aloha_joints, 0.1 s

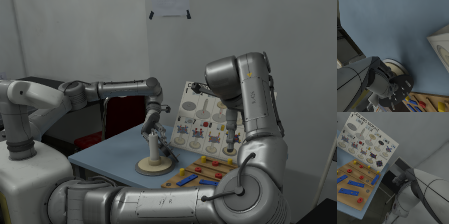R joints 72 97 -32 106 -85 89 -148, 500 -375 238, 0 0 -100, 100 0 0, 104, tips 9 -10 133, 25 112 135, 7 113 135, -11 113 131. L joints 94 48 -79 76 148 -93 155, 619 53 72, -22 -90 -37, 62 -43 66, 0, tips 17 -43 133, 24 -60 135, 7 -57 135, -11 -43 65. Torso joints 474. Base. Camera -252 -830 611, 68 66 -31, 68 -73 -5
[1.646, 0.834, -1.373, 1.330, 2.585, -1.616, 2.698, 0.00, 0.017, -0.043, 0.133, 0.024, -0.060, 0.135, 0.007, -0.057, 0.135, -0.011, -0.043, 0.065, 1.251, 1.697, -0.551, 1.846, -1.479, 1.560, -2.587, 1.00, 0.009, -0.010, 0.133, 0.025, 0.112, 0.135, 0.007, 0.113, 0.135, -0.011, 0.113, 0.131, 0.474, 0.000, 0.000, 0.000]

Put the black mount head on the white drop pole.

[1.647, 0.833, -1.370, 1.326, 2.589, -1.620, 2.697, 0.00, 0.023, -0.086, 0.107, 0.021, -0.035, 0.123, 0.004, -0.034, 0.120, -0.011, -0.044, 0.062, 1.250, 1.698, -0.551, 1.846, -1.479, 1.559, -2.587, 1.00, 0.009, -0.010, 0.133, 0.025, 0.112, 0.135, 0.007, 0.113, 0.135, -0.011, 0.113, 0.131, 0.474, 0.000, 0.000, 0.000]
